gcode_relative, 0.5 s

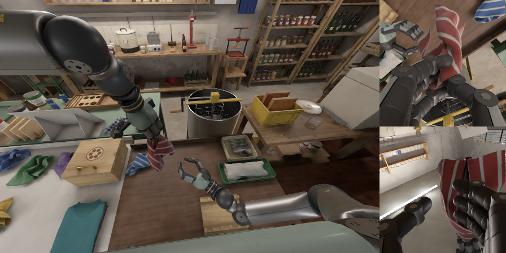R 428 -13 210, 70 69 16, -70 71 -1, 27, tips 0 -23 145, 23 22 146, 0 22 146, -23 22 146. L 447 89 425, 14 -14 -98, 71 70 0, 0, tips 0 5 145, 23 3 144, 0 -10 149, -23 6 144. Base. Camera 134 -9 778, 68 -8 -73, -11 -99 0

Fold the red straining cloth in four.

T1 G91 G1 X18.7 Y17.9 Z2.3 A2.3 B-2.5 C-0.5 S25.7
T1 M100 (thumb) 0.0 -3.7 1.0
T1 M100 (index) 0.0 1.2 1.2
T1 M100 (middle) 0.0 1.2 1.2
T1 M100 (ring) 0.0 1.3 1.0
T2 G91 G1 X-0.1 Y0.3 Z0.0
